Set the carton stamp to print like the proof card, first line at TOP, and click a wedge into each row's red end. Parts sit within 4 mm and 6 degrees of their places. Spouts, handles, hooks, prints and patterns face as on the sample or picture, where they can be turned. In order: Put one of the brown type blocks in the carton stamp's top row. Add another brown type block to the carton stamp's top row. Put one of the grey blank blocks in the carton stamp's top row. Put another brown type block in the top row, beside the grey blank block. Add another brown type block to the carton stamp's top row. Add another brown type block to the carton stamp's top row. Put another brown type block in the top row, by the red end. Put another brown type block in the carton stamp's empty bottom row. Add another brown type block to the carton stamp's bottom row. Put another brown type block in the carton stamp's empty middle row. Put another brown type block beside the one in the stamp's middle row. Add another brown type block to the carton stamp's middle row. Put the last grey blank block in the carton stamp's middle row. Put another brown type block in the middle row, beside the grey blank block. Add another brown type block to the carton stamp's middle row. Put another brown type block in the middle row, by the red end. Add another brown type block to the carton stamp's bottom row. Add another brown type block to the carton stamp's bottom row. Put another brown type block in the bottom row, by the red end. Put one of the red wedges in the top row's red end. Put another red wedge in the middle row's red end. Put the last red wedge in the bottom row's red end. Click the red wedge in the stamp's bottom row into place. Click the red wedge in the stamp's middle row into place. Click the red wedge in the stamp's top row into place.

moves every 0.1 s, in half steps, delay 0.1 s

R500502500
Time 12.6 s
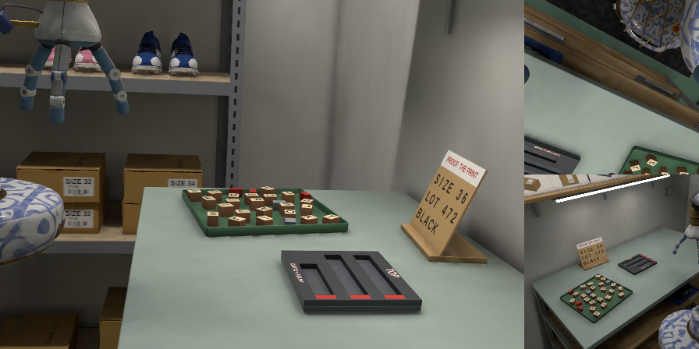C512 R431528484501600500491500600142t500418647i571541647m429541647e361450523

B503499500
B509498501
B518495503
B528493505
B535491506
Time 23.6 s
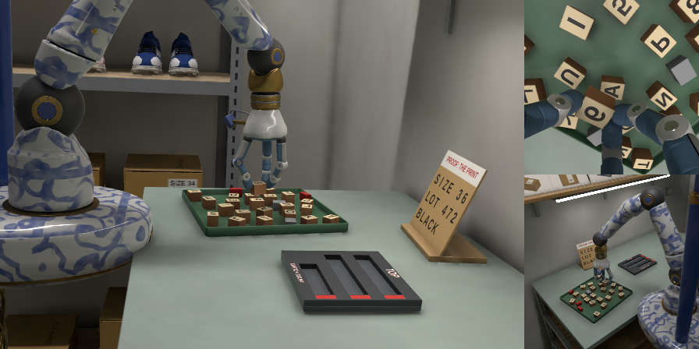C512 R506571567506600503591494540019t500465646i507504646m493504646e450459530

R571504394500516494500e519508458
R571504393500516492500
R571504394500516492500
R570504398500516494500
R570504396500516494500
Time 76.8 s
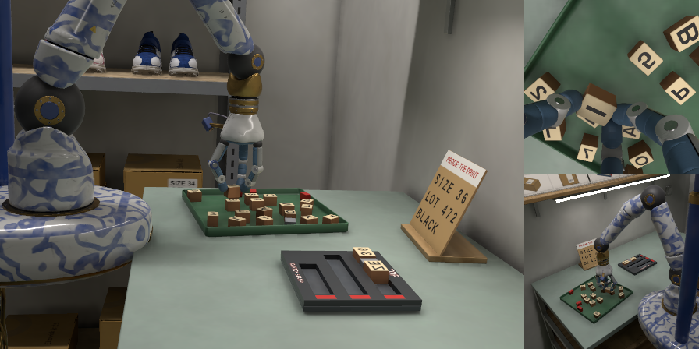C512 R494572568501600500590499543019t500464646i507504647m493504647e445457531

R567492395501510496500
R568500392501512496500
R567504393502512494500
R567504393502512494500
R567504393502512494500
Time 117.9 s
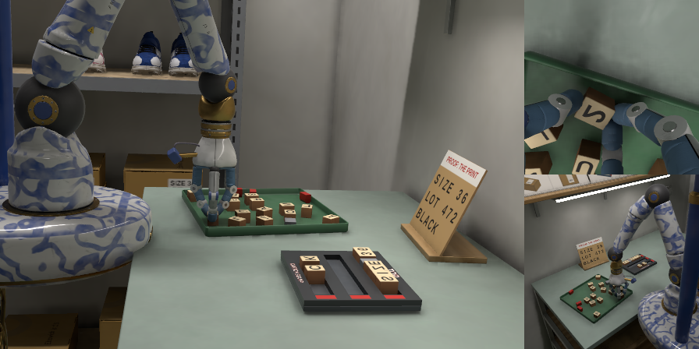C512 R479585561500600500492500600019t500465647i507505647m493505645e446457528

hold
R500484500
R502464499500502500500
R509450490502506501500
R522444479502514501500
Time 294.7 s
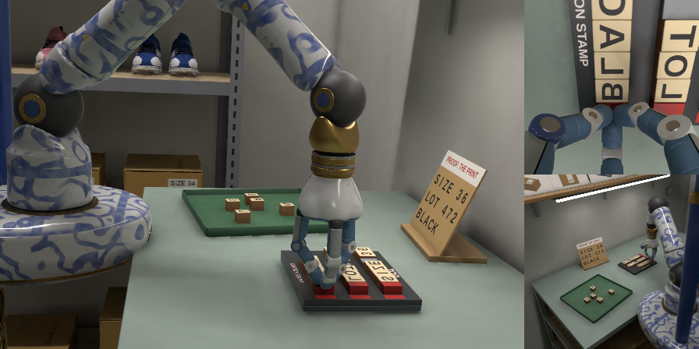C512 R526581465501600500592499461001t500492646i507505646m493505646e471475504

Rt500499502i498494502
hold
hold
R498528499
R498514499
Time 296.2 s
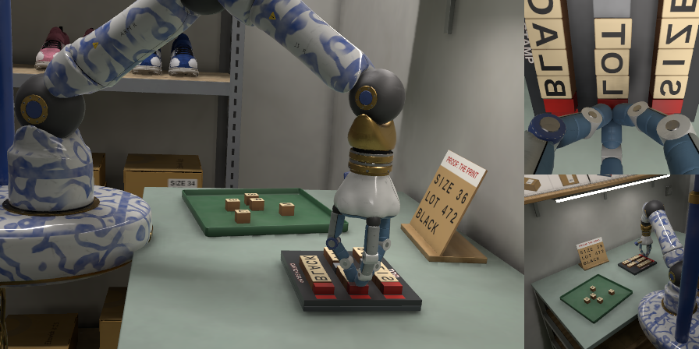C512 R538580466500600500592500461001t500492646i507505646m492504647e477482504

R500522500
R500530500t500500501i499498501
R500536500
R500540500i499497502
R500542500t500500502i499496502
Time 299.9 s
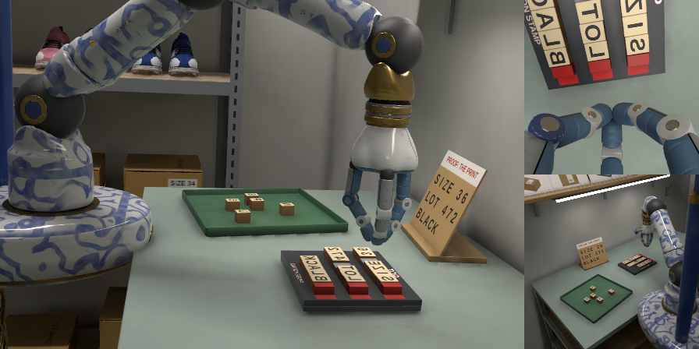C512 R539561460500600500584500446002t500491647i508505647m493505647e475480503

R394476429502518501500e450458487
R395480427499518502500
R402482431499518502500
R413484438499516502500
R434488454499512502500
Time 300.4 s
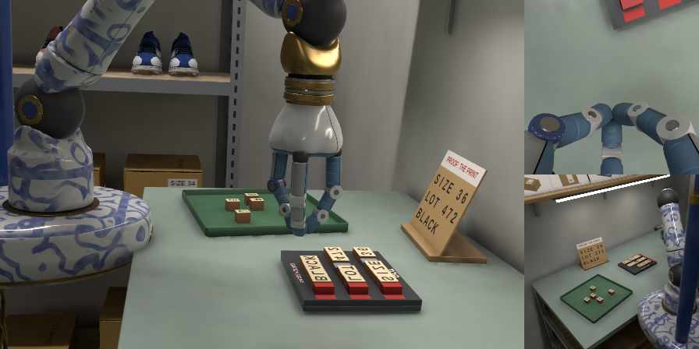C512 R512554441501600500574500432002t500491647i508505647m493505647e461469499

R456492470499508502500
R477498486
hold
hold
hold
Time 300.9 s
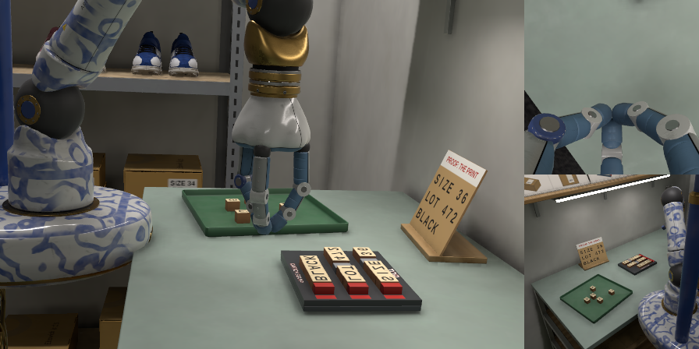C512 R503553435500600500570500429002t500491647i508505647m493505647e457466497

hold
Rt500490500i510506500m489506500
Rt500479500i512507499m488507499
Rt500471504i520511504m481511504
Rt500458504i528516506m472516506
Rt500463501i528516504m472516504
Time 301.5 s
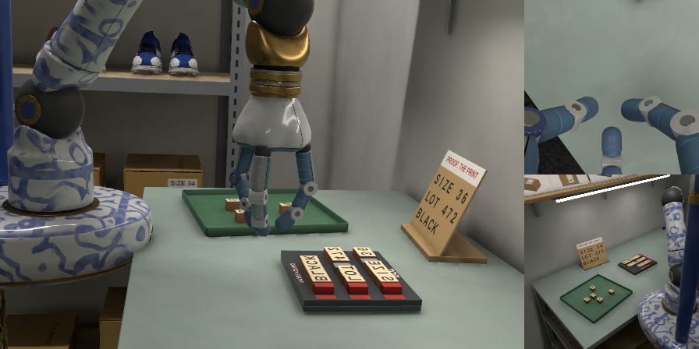C512 R503553435500600500570500429030t500473648i518511647m482511647e457466497

Rt500470499i529517501m471517501
Rt500479497i529517496m471517496
Rt500486499i523513496m476514496
Rt500488499i518510496m481511495
Rt500490498i511506497m489506497
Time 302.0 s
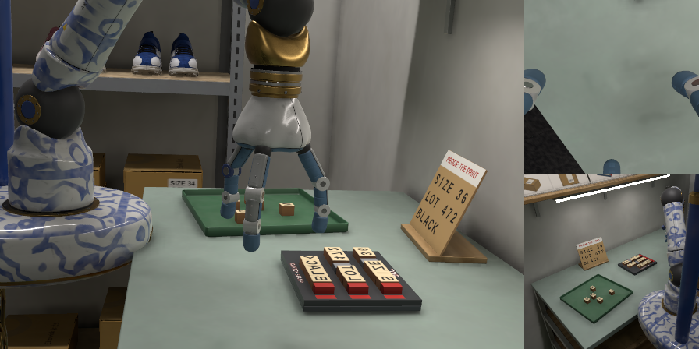C512 R503553435500600500570500429124t500428649i560535649m440535650e457466497

Rt500492498
Rt500496498i503502499
hold
hold
hold
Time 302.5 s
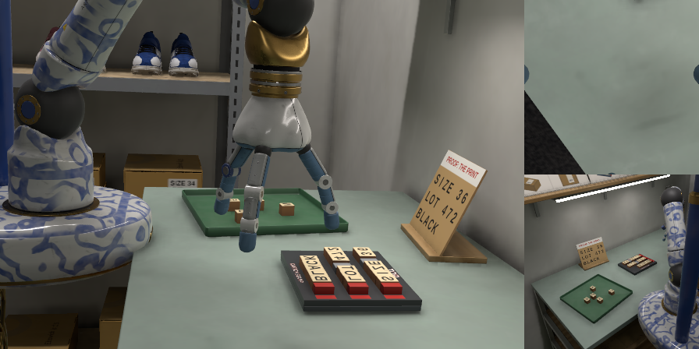C512 R503553435500600500570500429142t500418646i571541646m429541647e457466497

hold
hold
hold
hold
hold
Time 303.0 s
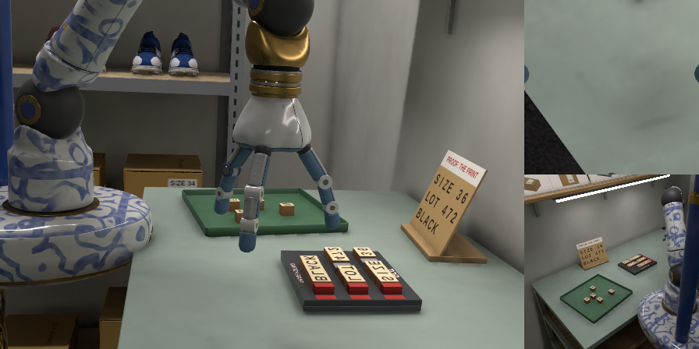C512 R503553435500600500570500429142t500418646i571541646m429541647e457466497

hold
hold
hold
hold
hold
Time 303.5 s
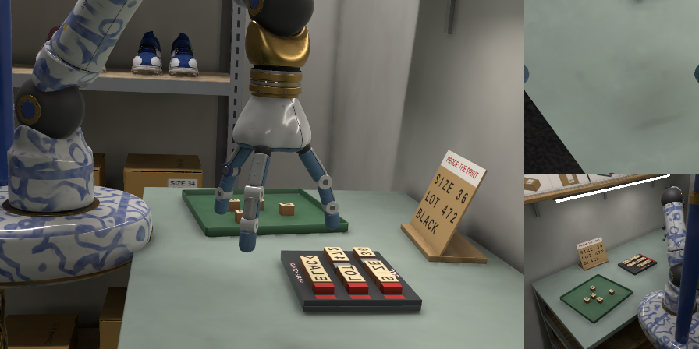C512 R503553435500600500570500429142t500418646i571541646m429541647e457466497

done
